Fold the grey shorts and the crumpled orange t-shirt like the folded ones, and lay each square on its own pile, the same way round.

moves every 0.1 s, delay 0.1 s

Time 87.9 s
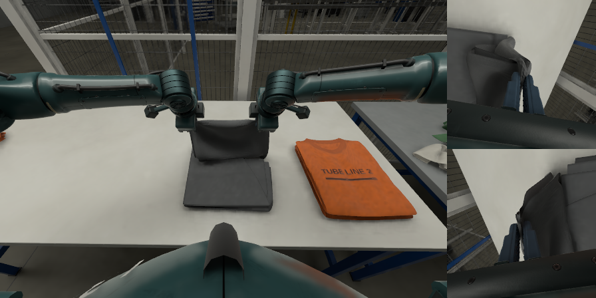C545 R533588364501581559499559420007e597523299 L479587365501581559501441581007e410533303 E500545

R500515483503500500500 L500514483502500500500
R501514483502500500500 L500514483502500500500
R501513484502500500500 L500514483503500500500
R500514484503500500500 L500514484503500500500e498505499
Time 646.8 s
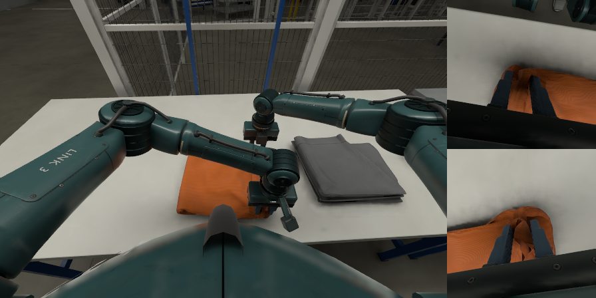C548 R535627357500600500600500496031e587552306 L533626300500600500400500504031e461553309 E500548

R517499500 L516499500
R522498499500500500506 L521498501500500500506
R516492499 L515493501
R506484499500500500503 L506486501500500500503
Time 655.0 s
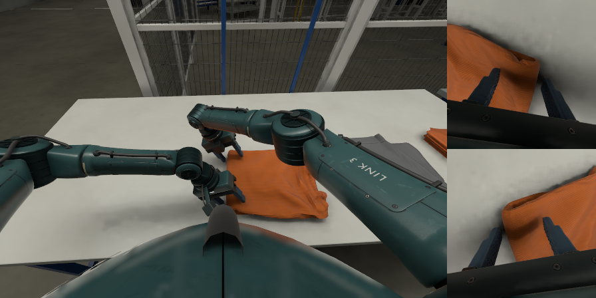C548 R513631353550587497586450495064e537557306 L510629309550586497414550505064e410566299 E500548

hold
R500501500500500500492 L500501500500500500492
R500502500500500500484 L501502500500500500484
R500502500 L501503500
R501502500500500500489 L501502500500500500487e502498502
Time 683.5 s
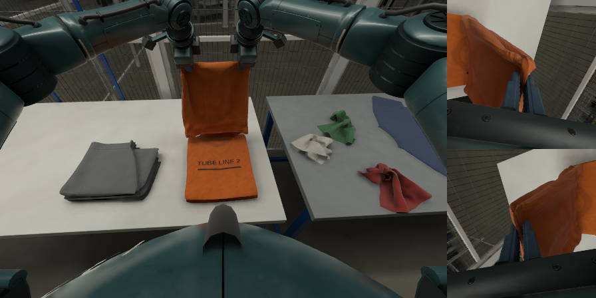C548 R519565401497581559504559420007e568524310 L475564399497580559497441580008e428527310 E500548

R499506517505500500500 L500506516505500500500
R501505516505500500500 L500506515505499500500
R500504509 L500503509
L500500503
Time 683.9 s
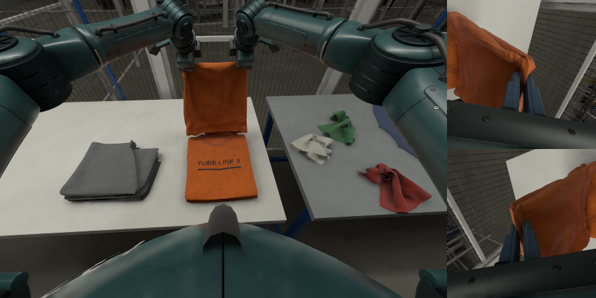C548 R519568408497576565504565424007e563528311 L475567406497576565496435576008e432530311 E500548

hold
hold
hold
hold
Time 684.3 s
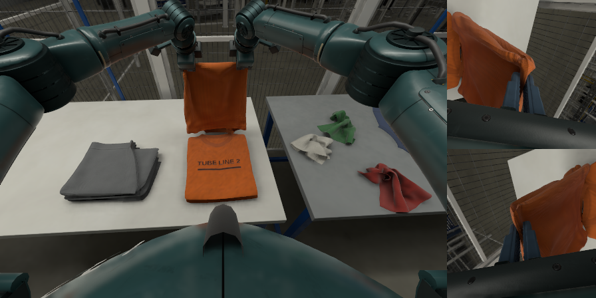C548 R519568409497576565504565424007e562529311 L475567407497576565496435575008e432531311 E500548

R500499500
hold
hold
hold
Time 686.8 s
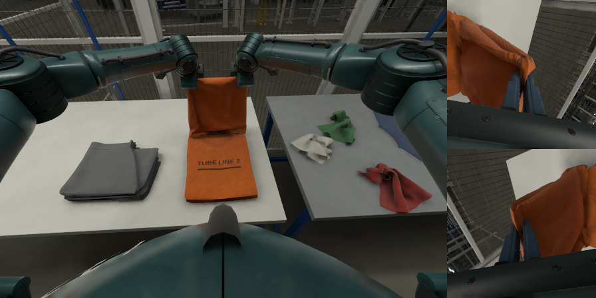C548 R520581406497570571503571430007e570532311 L476580403497570571496429570008e426535310 E500548

R501510488502500500500e512502498 L501510488501500501500
R501511487e511501498 L501511487502500500500
R501511486501500500500 L500511486
R500511486502500500500 L500512486501500500500
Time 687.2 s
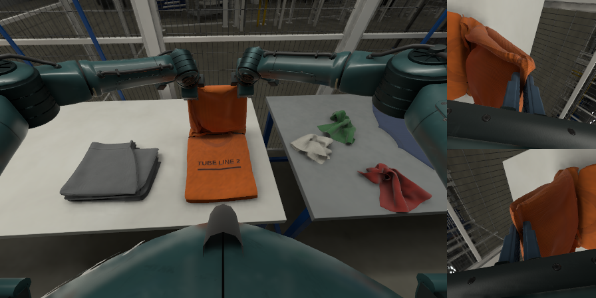C548 R520586400496569572504572431007e575533310 L476585398496569572497427569008e423537309 E500548

R501512487 L501512486501500500500
R501513487 L501512486501500500500
R501512486501500500500 L500512486501500500500
R500512485 L501513486
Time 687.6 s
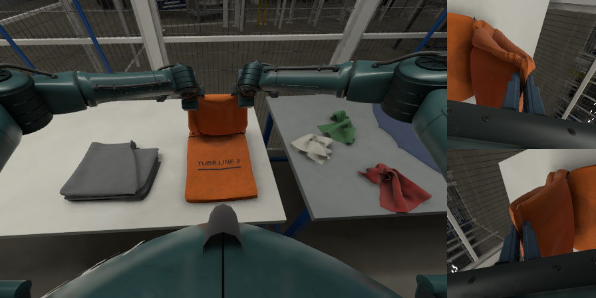C548 R520592394497568573504573432007e579535309 L476590392496568574497426568008e419539308 E500548

R501513485501500500500 L501513485501500500500
R502514485 L501513485
R501513485501500500500 L501513484501500500500
R501513484 L501513483
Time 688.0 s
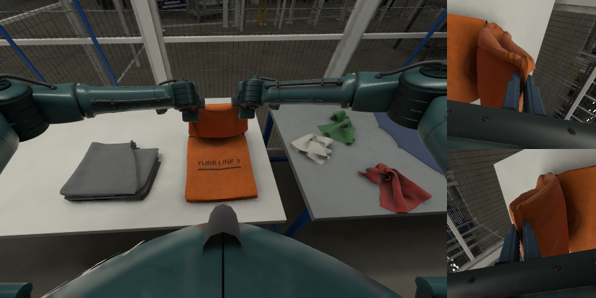C548 R521597387496567574504574433007e583537308 L477596385496567574496426567008e416542307 E500548

R501514483501500500500 L501513483501500500500e496504498
R500513483 L501514483
R501513484501500500500 L501514483501500500500
R501514484502500500500e505506498 L501514483
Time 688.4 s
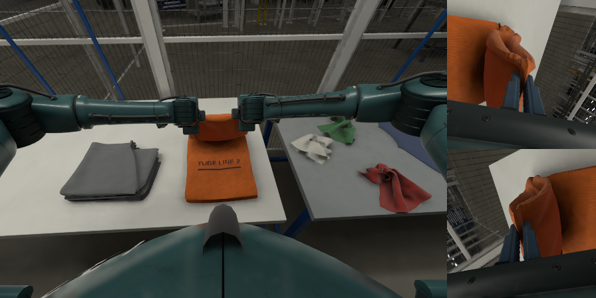C548 R521603380496566575504575434007e586541307 L477602377496566575496425566008e414545306 E500548

R501514483 L501513483501500500500
R501513483 L501513483
R501513483501500500500 L501513483501500500500
R501514483 L501513483501500500500
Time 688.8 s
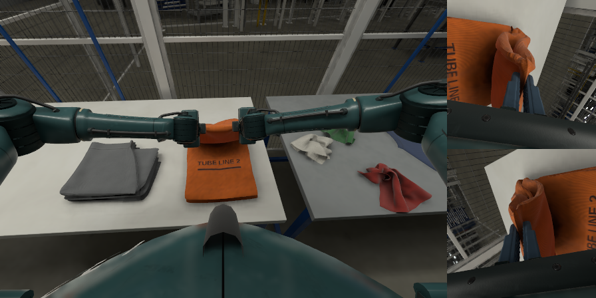C548 R521609372496565576504576435007e588544306 L477608370496565576496424565008e412549304 E500548

R501513484501500501500 L501513484501500500500
R501513484 L501513484501500500500
R501512484501500500500 L500512483502500501500e500506499
R501512483502500500500 L501512483
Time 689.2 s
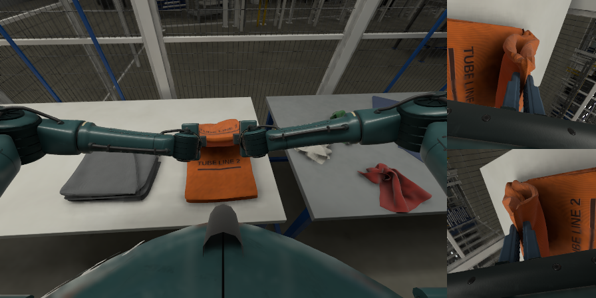C548 R522615365496564577503577436007e590548305 L478614363496563577497423563008e411553303 E500548

R501512484e500506499 L501512484501500500500
R501512484501500500500e500505499 L501512484
R500511485501500500500 L500511485501500500500
R501512485501500500500 L501511485501500500500
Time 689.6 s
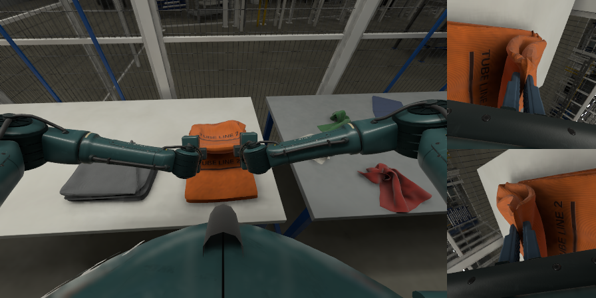C548 R522620358496562578503579438007e590551304 L478619355496562578497422562008e411556303 E500548

R501511486501500500500 L501510486501500500500
R501510486 L501510486501500500500
R500510486501500500500 L500510486
R500509487502500500500 L500510486501500500500
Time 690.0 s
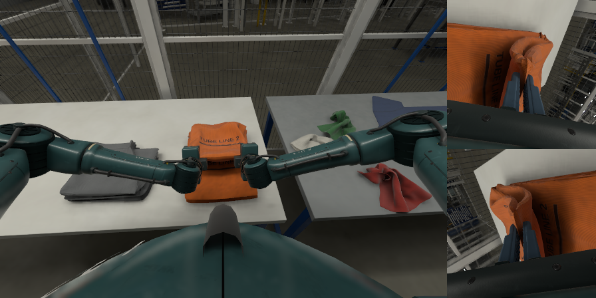C548 R522625351496561579503579439007e591556303 L478624349496561579497421561008e411560301 E500548

R501509488 L501508487
R501509488501500500500 L501509487501500500500
R501509488 L501509488
R500508488501500500500 L501508488501500500500e503505500
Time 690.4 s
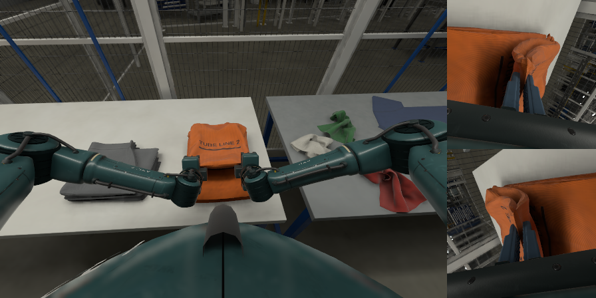C548 R523629346496560580503580440007e591560302 L478627344496560580497420560008e412564300 E500548

R500507489 L501507489
R500507489501500500500 L500507489501500500500
R501507489e498505499 L500507489
R500508489501500500500e497505499 L501507489501500500500
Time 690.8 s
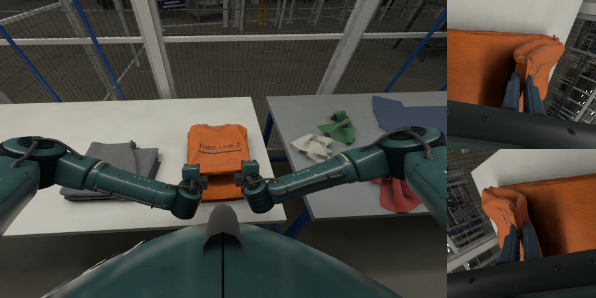C548 R523632341496559581503581442007e591563301 L478631338496559581497419559008e413567300 E500548

R500507490 L500507490
R501507490501500500500 L500507490
R500507490 L501506490501500500500
R500506491 L501505491
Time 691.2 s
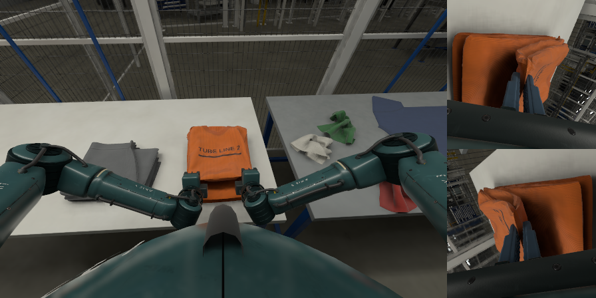C548 R523636336496558582503582442007e590566300 L479634334496558581497418558008e414570298 E500548

R500503495 L500504494
R500501498
hold
hold
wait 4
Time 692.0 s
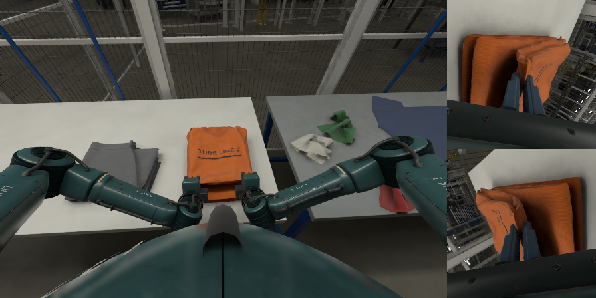C548 R523637334496558582503582442007e590568300 L479636332496557582497418557008e414572298 E500548

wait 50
R500502498 L500502498
R500504495 L500504496
R500505494 L500505494
R501505493 L501505493
R501505493 L501505492
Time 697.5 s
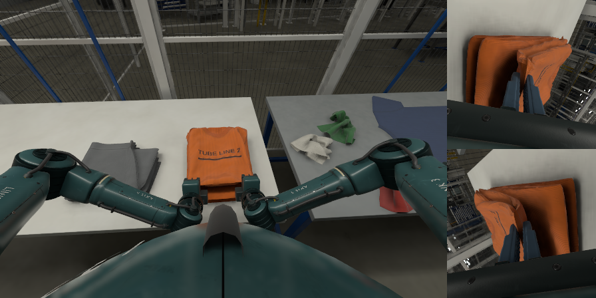C548 R523638333496558582503582442007e589569299 L479637331496557582497418557008e414573297 E500548

R501505493 L500505493
R500505494 L500505494
R500504495 L500504495
R500502497 L500502497
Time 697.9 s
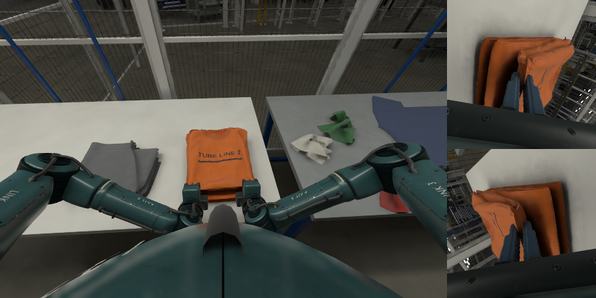C548 R523641330496558582503582442007e589571298 L479639328496557582497418557008e415575296 E500548

hold
hold
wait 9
R500499501 L500499500
R500498502500500500507 L500498501500500500507
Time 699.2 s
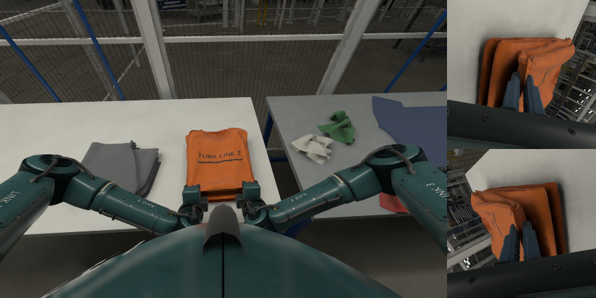C548 R523641329496558582503582442007e589572298 L479640327496557582497418557008e415576296 E500548

R500497502 L500497502
R500497502501500500515 L500497502500500500511
hold
R500499499500500500508 L500499499500500500508
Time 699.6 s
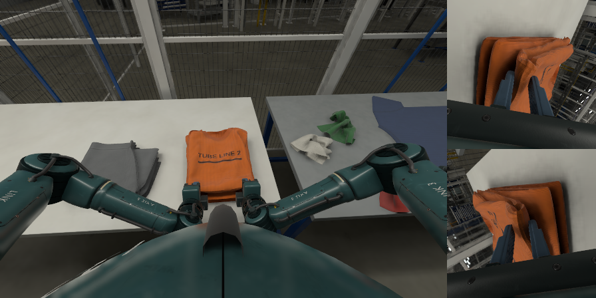C548 R523640330496557582503582443024e589571298 L479639328496557582497418557024e415575296 E500548

R500499492e499500501 L501499492
R501499483499500500503e499501500 L501499483499500500503e502503500
R501497474494500500500e503500499 L502497474494500500500e501501500
R502494470489500499503e506497499 L502494470489500500503e497499499
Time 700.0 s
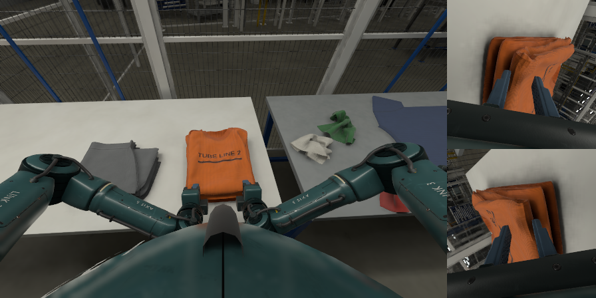C548 R523639325496559581503581441034e589571298 L479638322496559581497419559034e415576296 E500548

R502488477486500499500e508488502 L501488477486500499500e492492501
R501482488485500499503 L500482488485499499503
R500477494484500499500 L500477495484500499500
R500475497484500499503 L500475497484500499503
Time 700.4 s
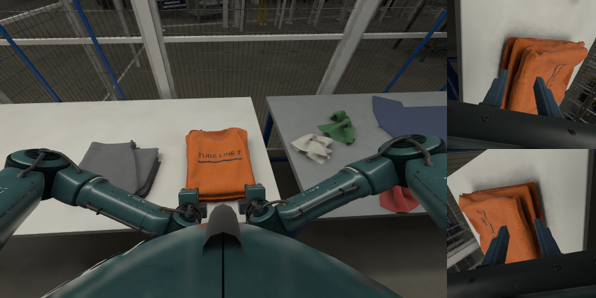C548 R524633316497575566504566425040e593566299 L480632314496575566496434575040e413572297 E500548

R500475500485500499500 L500475500485500499500
R500476502486500499500 L500476503486500500500
R500477505486500499500 L499477506487500500500
R500478507487500499505 L500479507487500499505
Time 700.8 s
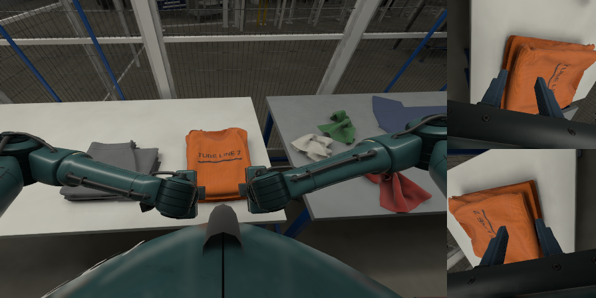C548 R524622316498588548505548412043e597555300 L480620314497588548496452588043e408563298 E500548

R500479509489500499500 L499480509488500499500
R499481509490500500500 L499480509490500500500
R499481510490500500500e499481502 L499481510491500500500
R500482510491500499500e499485502 L500483510491500500500
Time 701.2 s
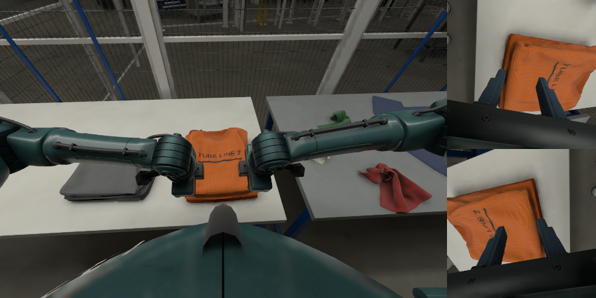C548 R524613320498595532505532405048e598547301 L479611318498595532496468595048e405556299 E500548

R499489506e500494501 L500490506
R500498501498500500503e500499500 L500497502498500500503
Re500499500
hold
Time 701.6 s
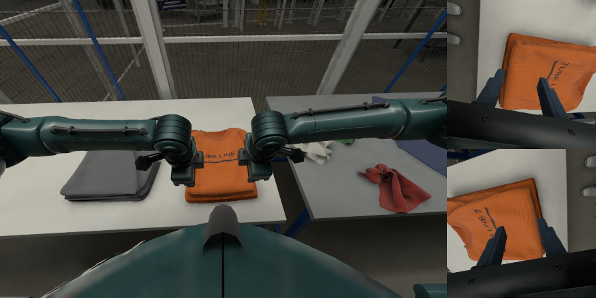C548 R523609322499597525505525403051e598544301 L479608320499597525496475597051e405553300 E500548

hold
hold
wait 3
R499500500
hold
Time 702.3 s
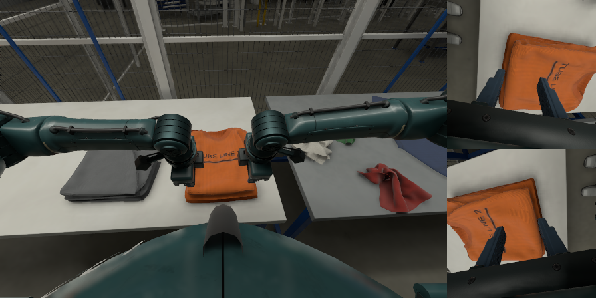C548 R524609322499597526505526403051e598543301 L479608320499597525495474597051e405552300 E500548

hold
hold
hold
hold
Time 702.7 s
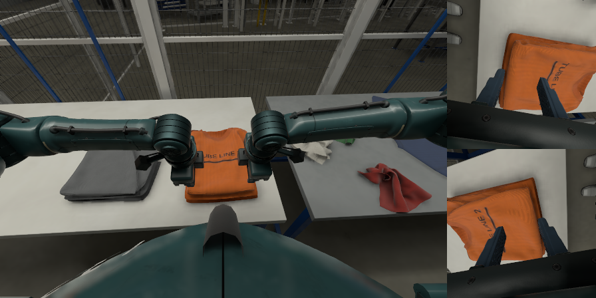C548 R523609322499597526505526403051e598543301 L479608320499597525495474597051e405553300 E500548

hold
hold
hold
hold
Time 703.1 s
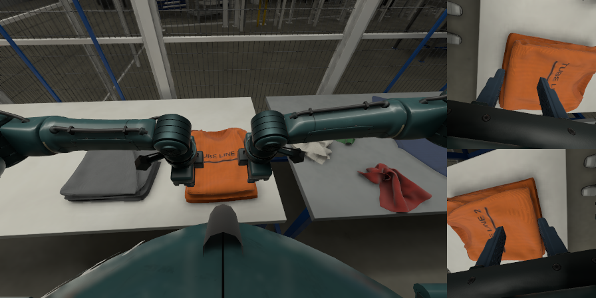C548 R523609322499597526505526403051e598543301 L479608320499597525495474597051e405553300 E500548

done
